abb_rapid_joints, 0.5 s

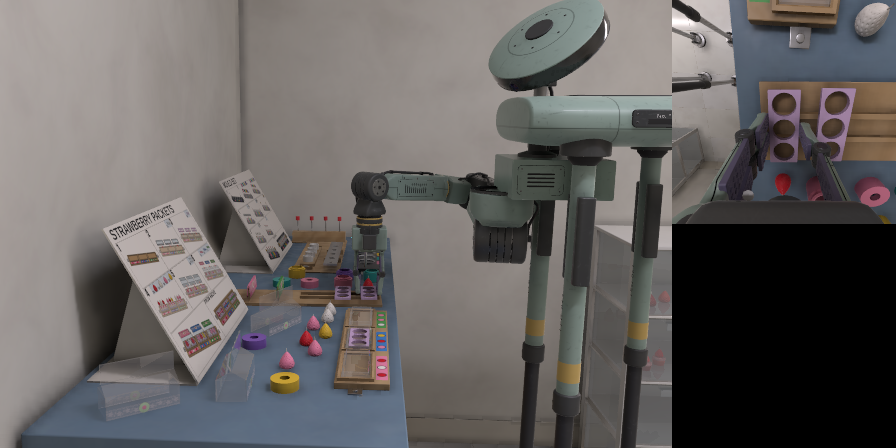R joints 97 97 -75 136 106 -95 -51, 509 -147 37, 0 0 -100, 100 4 0, 38. Torso joints 592. Base. Camera 491 1388 447, 6 -98 -16, -100 -7 1
MoveAbsJ [96.8,97.2,-75.4,136.4,105.7,-94.7,-51.1], vmax, fine, tool0;
g_MoveTo 38.1;
Set_torso [592.1];
Set_base [0.0,0.0,0.0];

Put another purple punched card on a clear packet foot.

MoveAbsJ [95.7,99.5,-72.1,135.5,109.6,-95.5,-50.1], vmax, fine, tool0;
g_MoveTo 32.2;
Set_base [0.0,-0.1,0.0];
